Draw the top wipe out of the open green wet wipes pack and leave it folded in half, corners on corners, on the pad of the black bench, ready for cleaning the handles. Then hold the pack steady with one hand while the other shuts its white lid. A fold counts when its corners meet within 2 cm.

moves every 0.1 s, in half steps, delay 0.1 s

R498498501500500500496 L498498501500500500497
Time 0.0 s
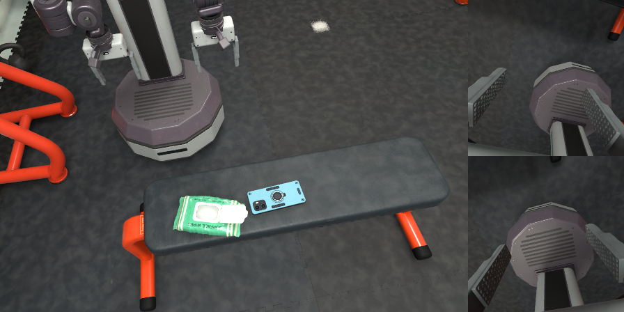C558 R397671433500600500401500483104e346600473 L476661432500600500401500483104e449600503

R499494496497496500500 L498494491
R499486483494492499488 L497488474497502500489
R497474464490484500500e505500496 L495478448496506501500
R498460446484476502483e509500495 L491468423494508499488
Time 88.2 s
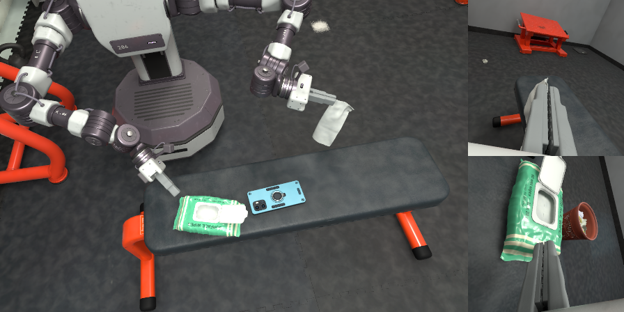C558 R446710345561558446518423438000e341654395 L567676406596516478478500402002e538642482

L528548536500462500500e490540462
L529568528499468496500e484546457
L522572516501474494500
L512560506501482494500
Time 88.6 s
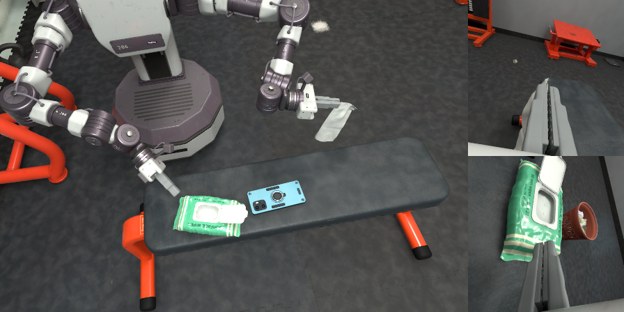C558 R446710345561558446518423438000e341654395 L573688413599515503503500400002e536649475

L504534502499490498500
hold
hold
hold
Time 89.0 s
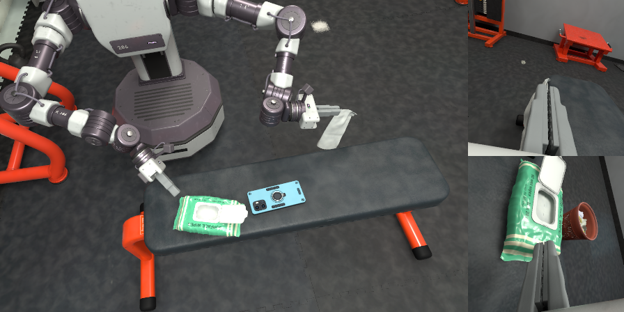C558 R446709345561558446518423438000e341654395 L575694413599514509510500400002e533655470

hold
hold
hold
hold
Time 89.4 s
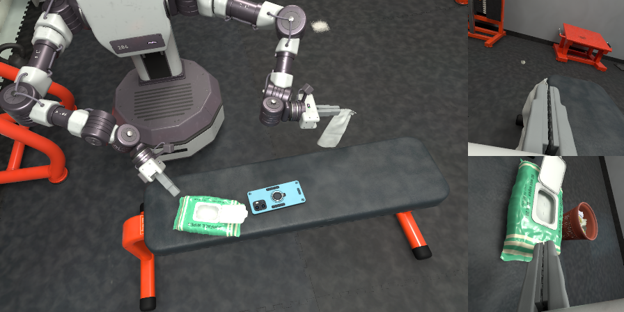C558 R446710345561558446518423438000e341654395 L575694413599514509509500400002e533655470

hold
hold
hold
hold
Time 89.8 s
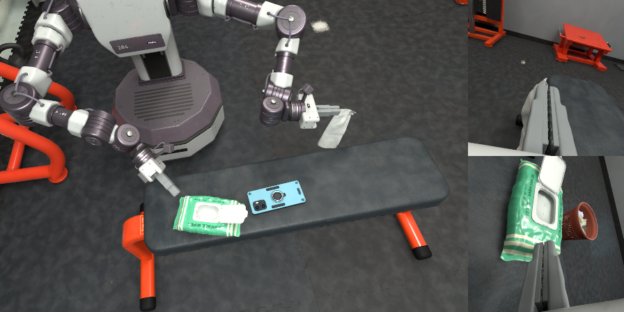C558 R446710345561558446518423438000e341654395 L575694413599514509509500400002e533655470

hold
hold
hold
hold
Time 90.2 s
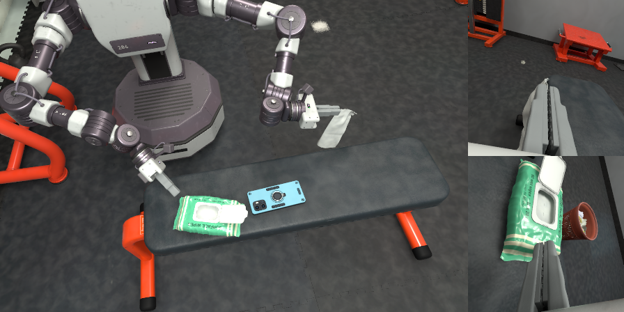C558 R446710345561558446518423438000e341654395 L575694413599514509509500400002e533655470

hold
hold
hold
hold
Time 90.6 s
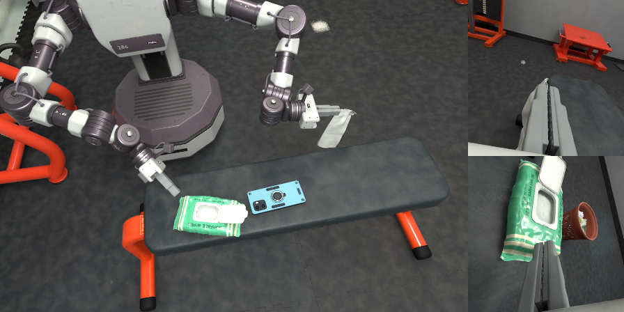C558 R446710345561558446518423438000e341654395 L575694413599514509509500400002e533655470

hold
hold
L502496476506502501500
L505496451511504504500
L506498429515506503500
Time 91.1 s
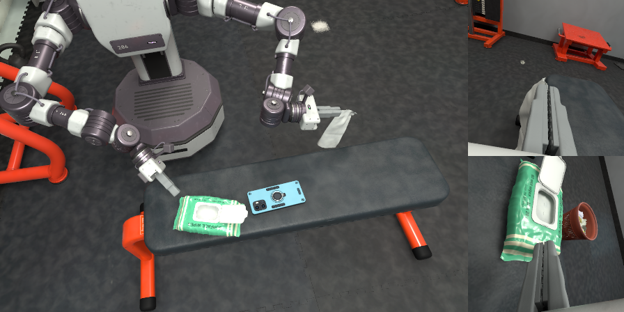C558 R446709346561558446518423438000e341654395 L575694409599514509508502400002e533655469

L505498422516508505500
L504498418518508504500
L501500420519510505500
L499502427522518506500
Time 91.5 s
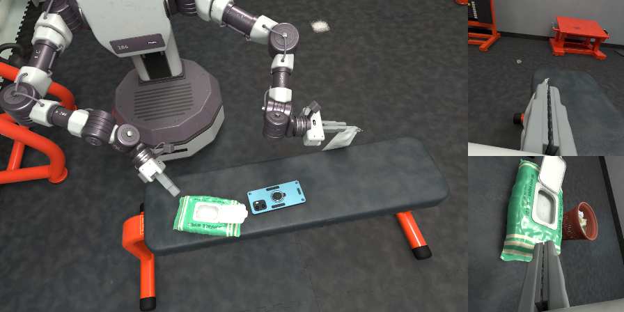C558 R446710345561558446518423438000e341654395 L576694394598517507504514401002e527663460

L497502434525524506500
L495502438525528506500
L490504439526528507500
L486508440526530507500
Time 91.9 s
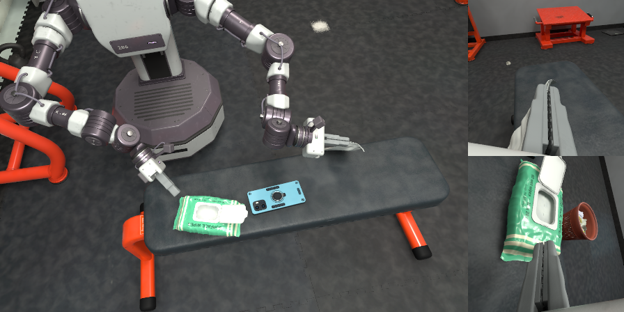C558 R446710345561558446518423438000e341654395 L576696380598521494488531406002e523669455

L483512442526528507500
L481514449526528507500
L481512459525528506500
L481512466526528505500
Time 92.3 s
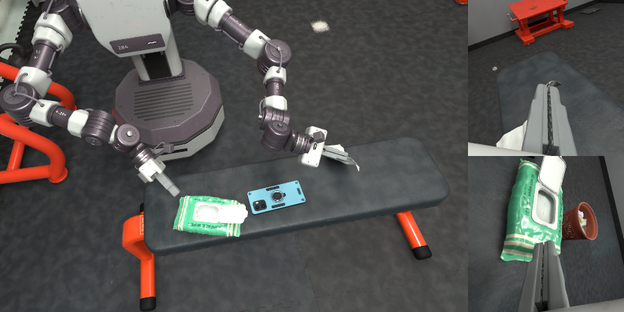C558 R446710345561558446518423438000e341654395 L573699369594529480468547417002e520674454

L480514468526526505500
L478516469528526506500
L477518470528526506500
L476520473528526506500
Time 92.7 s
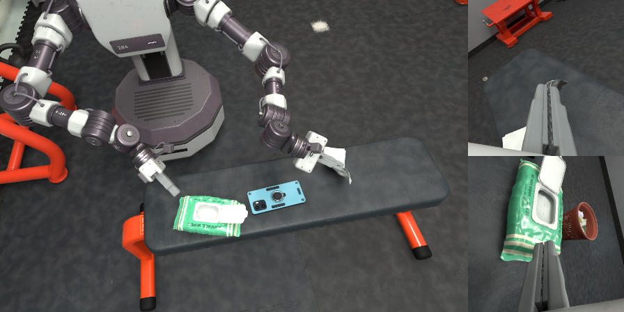C558 R446710345561558446518423438000e341654395 L569702362588538470452560435002e519678455

L473520473526526505500
L476522476526526505500
L476522476528526506500
L476524476528526506500
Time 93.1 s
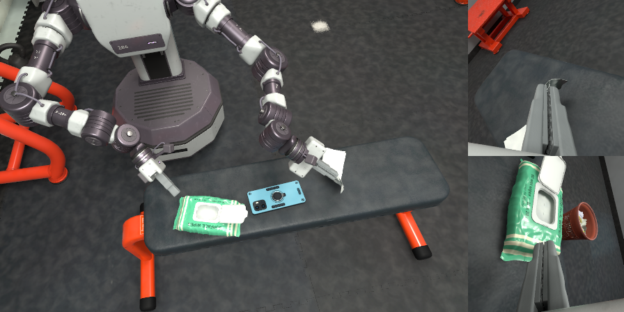C558 R446710345561558446518423438000e341654395 L564707357580547463440568458002e516681454

L476524478526526505500
L477524480525528503500
L478524482526528500500
L476524483526530500500
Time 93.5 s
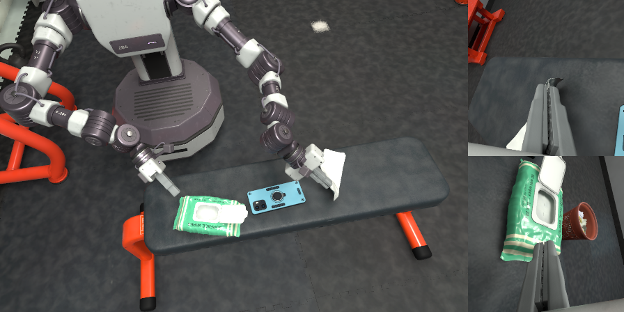C558 R446710345561558446518423438000e341654395 L560713352571557458433572483002e513683452

L476524483526530500500
L479524486524528502500
L478526484524528502500
L477528487526528500500
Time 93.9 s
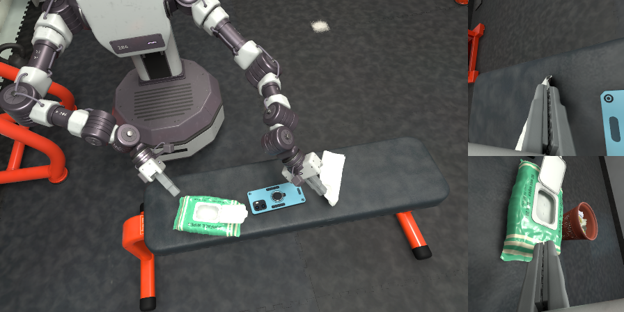C558 R446710345561558446518423438000e341654395 L555719348562565456432572510002e511683449

L477528487526528500500
L477526487524528502500
L479524489524528502500
L484518492518522501500
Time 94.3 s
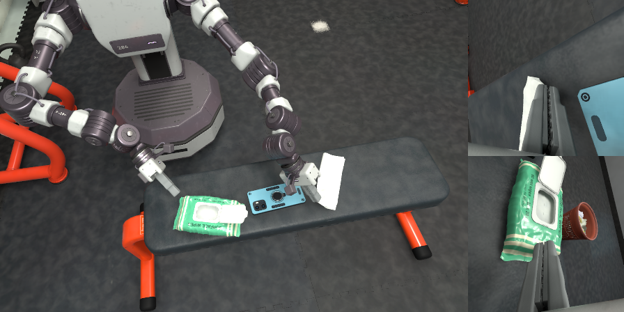C558 R446710345561558446518423438000e341654395 L551725345553573456436568536002e509680444

L488512494513514500500
hold
hold
L500496503500500500500
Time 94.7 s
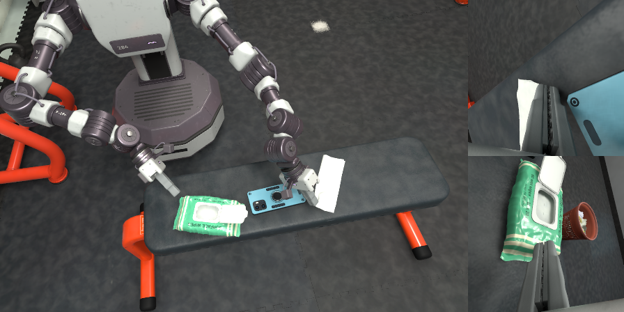C558 R446710345561558446518423438000e341654395 L549728344549576458440564547002e507677441

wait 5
L500498503
hold
hold
hold
L497494502500500500512
L495492504
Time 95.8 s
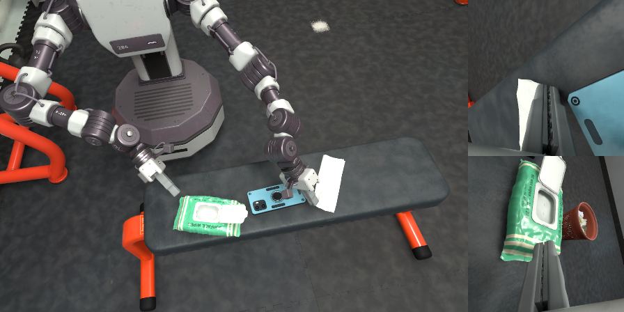C558 R446710345561558446518423438000e341654395 L549728344549577458439564547002e507677441

hold
L497494505500500500506
L490484510
L481472518
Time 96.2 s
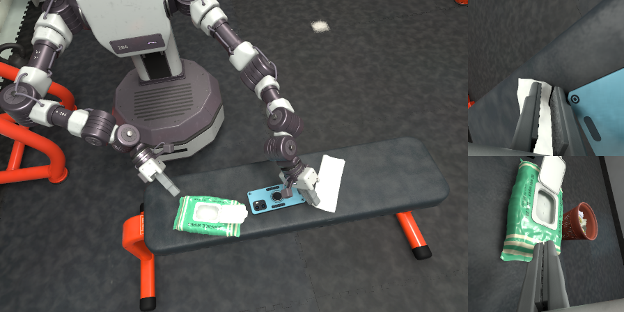C558 R446709345561558446518423438000e341654395 L549727345549576458439564547016e507677441

L475458520
L472454522
L463442527
L454434529500502500500
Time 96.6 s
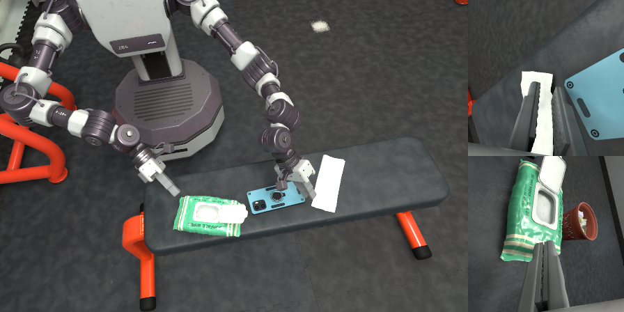C558 R446710345561558446518423438000e341654395 L545720348549576458440564547017e509680444

L450446521497512500500
L452470510496522501497
L450490501494532502500
L451498495491536502495
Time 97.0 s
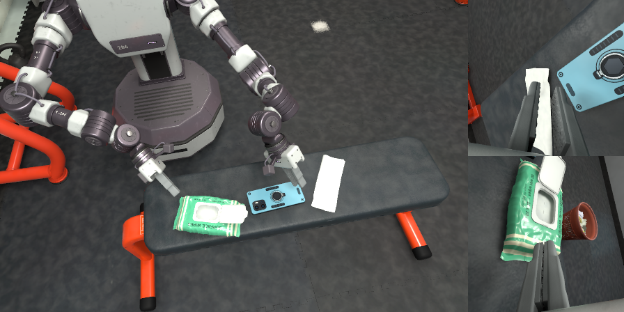C558 R446710345561558446518423438000e341654395 L536710352545575453443565550016e506684445

L451504493491538502500
L449506494491540502500
L447508491490540500500
L445508492490540500497
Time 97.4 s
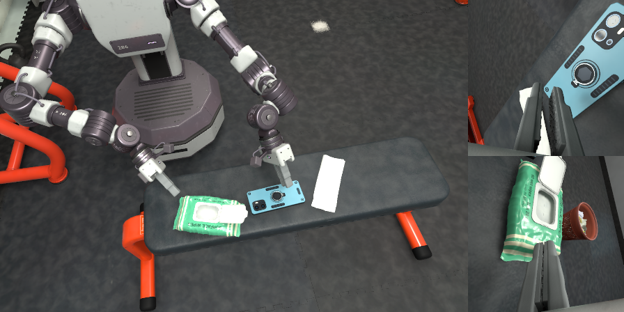C558 R446710345561558446518423438000e341654395 L526711351530573438457568559011e508689450

L447508493491540502500
L447506493490540503500
L447508493488538501500
L446510496490538500494
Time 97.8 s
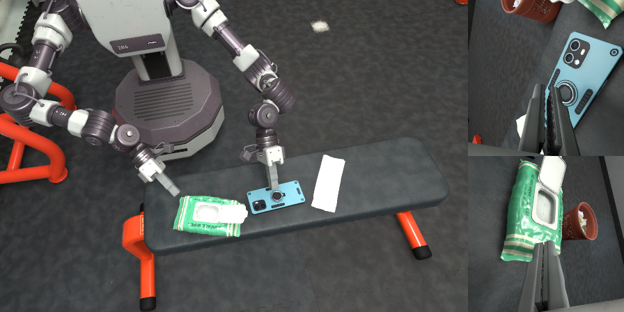C558 R446710345561558446518423438000e341654395 L515713349511568428474572564006e510692456

L446508496491538502500
L449506497491536502500
L460504498491528502500
L473504498496518501500
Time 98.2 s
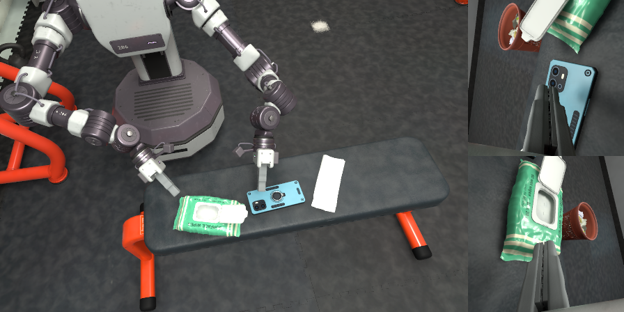C558 R446710345561558446518423438000e341654395 L505715348491563423490576564000e510694459

L487500500498510501500
hold
hold
L498498501
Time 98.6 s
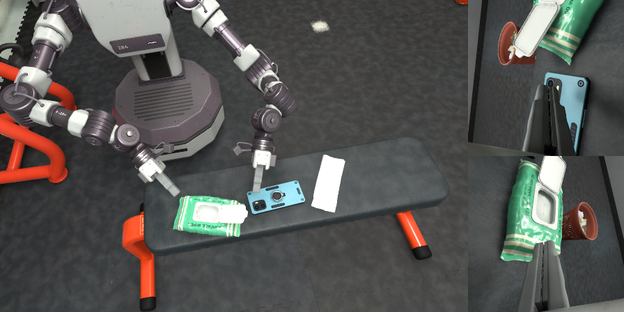C558 R446710345561558446518423438000e341654395 L501716348483562423496578563000e510695459

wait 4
L497498500
hold
L498498501
hold
hold
R511512491 L485510491
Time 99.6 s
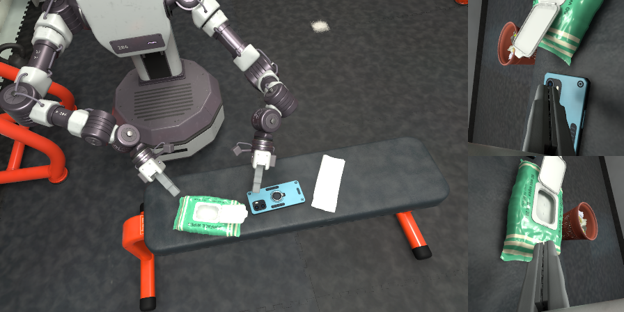C558 R446710345561558446518423438000e341654395 L501716348483562423496578563000e510695459

R522524480 L472522481
R526532477 L463532473
R519528482500502500500 L468526469499498498500
R513528490 L474514460
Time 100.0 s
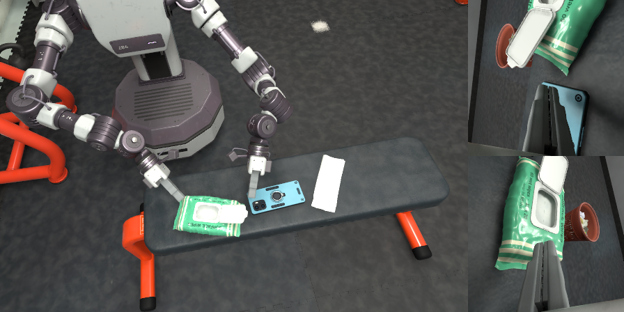C558 R449714342561558446518423438000e346657396 L497721344483562423495577563000e507697457

R508524494 L481500454
R503514498 L485476461
L484456477
R498506501 L481444492
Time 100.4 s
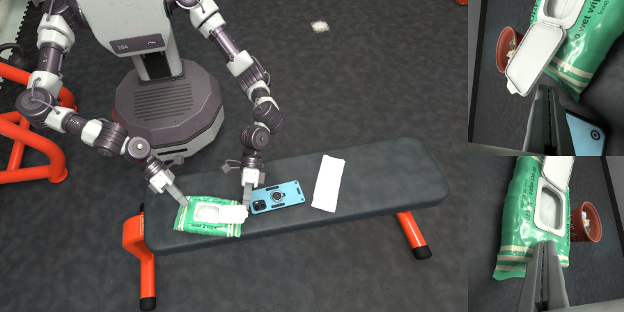C558 R452718340561558445517423438000e349660396 L492721336484561423496578563000e502695450

L472438499
R498506501500500500500 L460442504
L450446504
L438460502504504499500
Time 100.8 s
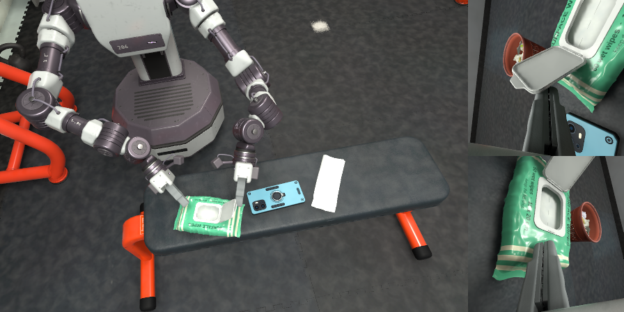C558 R452718340561557445517423439000e349660396 L487710335484561422495578562000e502691446

L432472500510508497500
L423492499519512495500
L420506499528516493500e466440437
L426522502531516491500e470426439
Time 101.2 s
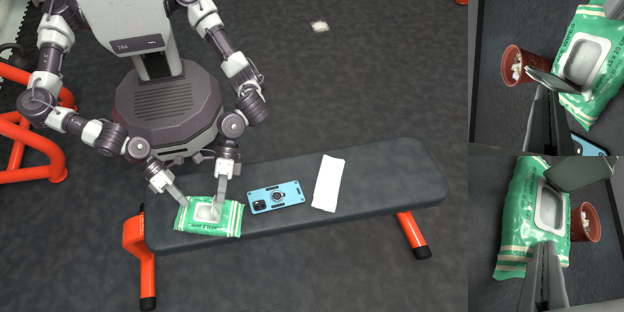C558 R452718340561557445517423439000e349660396 L474704335482567428500574568000e497686438

L437534506533514490500e471426447
L451544508530512489500e468438456
L463544508525510490500e467454465
L478538507518506494500e477470477
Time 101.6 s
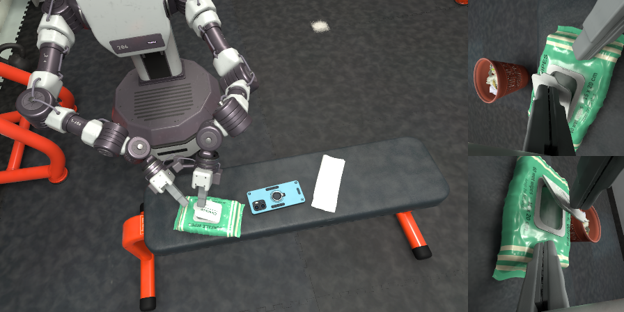C558 R452718340561557445517423439000e349660396 L460711336480582446512557581000e490673427

L488530504e489486489
L497524502504500499500
L497522502
L497522502
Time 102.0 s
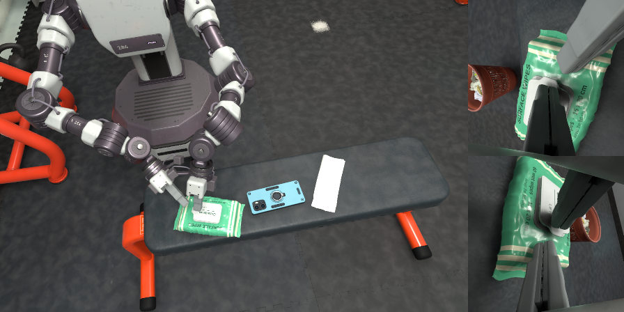C558 R452718340561557445517423439000e349660396 L457718336482586453515549586000e488669424

L497528502
hold
hold
L498522504
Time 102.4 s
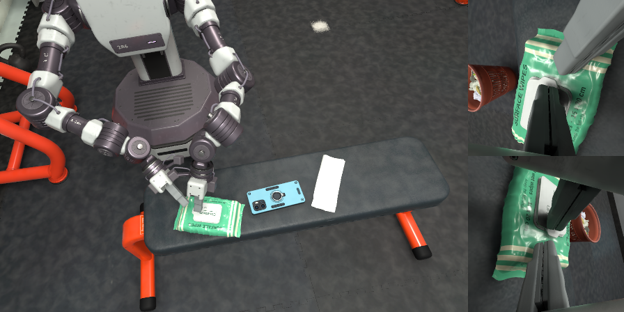C558 R452718340561557445517423439000e349660396 L457719336482586453515550585000e488670425

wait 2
L499502506
R497504502 L502482509502500499510
R494486505 L508458514500500500506e520468500
R491466507501500502510 L515440516500500500514e532448503
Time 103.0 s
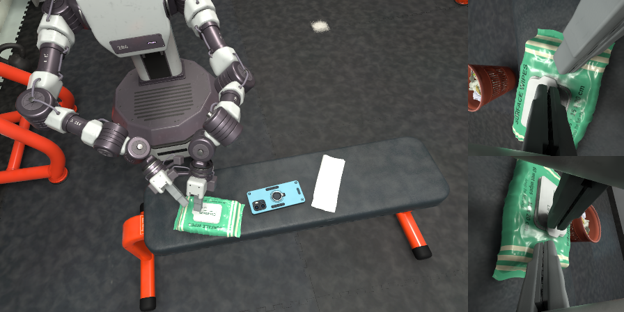C558 R452718340561557445517423439000e349660396 L457718337482587453516549586006e488669425

R484448512500500500508 L525432519e538440506
R477440516500500500518 L532436521500500500523e537442509
R464442518 L538440523e538448513
R455440520500500500524 L540440522501502502521e538442516
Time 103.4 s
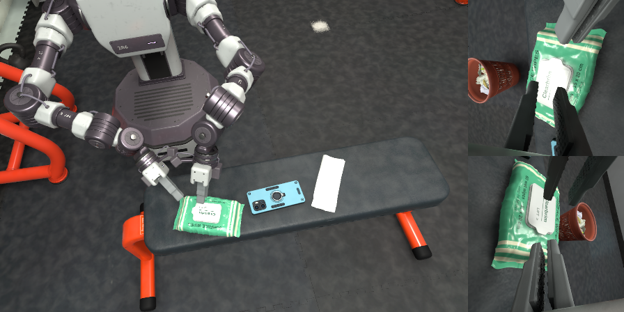C558 R448708343561557445517423438009e345655395 L463705341482586453516550585026e496659426

R449444522 L540442522e536440517
R449442522500500500522e450458504 L540440522500500500517e533442520
R449444522 L534448521
R450444521500500500512 L525458516
